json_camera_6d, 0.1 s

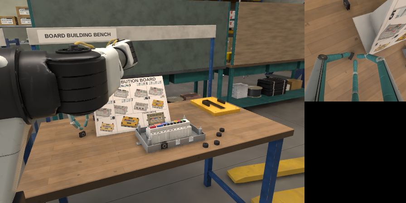R -364 128 1059, 22 80 55, 83 15 -55, 21, tips 0 -27 199, 10 6 200, -11 6 200. Base. Camera 497, -3 -95 -30
{"arm": {"position": [-0.364, 0.128, 1.059], "rotation": [0.520, -0.578, 0.629, 0.825, 0.148, -0.545], "gripper": 0.021, "thumb": [0.000, -0.027, 0.199], "index": [0.010, 0.006, 0.200], "middle": [-0.011, 0.006, 0.200]}, "base": [0.000, 0.000, 0.000]}

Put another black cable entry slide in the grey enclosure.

{"arm": {"position": [-0.364, 0.129, 1.059], "rotation": [0.517, -0.578, 0.632, 0.827, 0.147, -0.542], "gripper": 0.020, "thumb": [0.000, -0.027, 0.199], "index": [0.010, 0.006, 0.200], "middle": [-0.010, 0.006, 0.200]}, "base": [0.000, 0.000, 0.000]}
